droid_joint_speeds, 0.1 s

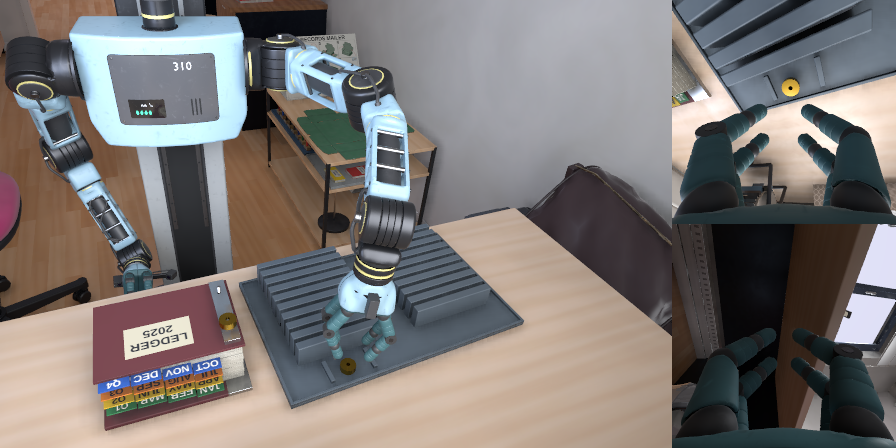R joints -34 8 -30 70 20 67 -30, 267 -111 622, 98 15 13, -15 12 98, 16, tips 19 -16 131, 19 17 131, -19 16 131, -19 -16 131. L joints 96 32 -112 52 -67 70 95, 633 260 834, 10 -16 -98, 19 97 -14, 35, tips 19 25 131, 19 -25 131, -19 -25 131, -19 24 131. Torso joints 600. Base. Camera 1111 73 1438, -77 23 -59, 25 97 6

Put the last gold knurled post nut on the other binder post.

[0.01, 0.00, 0.00, -0.01, 0.00, 0.01, 0.00, 0.85, 0.000, 0.000, 0.000, 0.000, 0.000, 0.000, 0.000, 0.000, 0.000, 0.000, 0.000, 0.000, -0.15, -0.07, -0.18, -0.08, 0.11, -0.26, -0.07, 0.69, 0.000, 0.000, 0.000, 0.000, 0.000, 0.000, 0.000, 0.000, 0.000, 0.000, 0.000, 0.000, 0.002, 0.000, 0.000, 0.00]
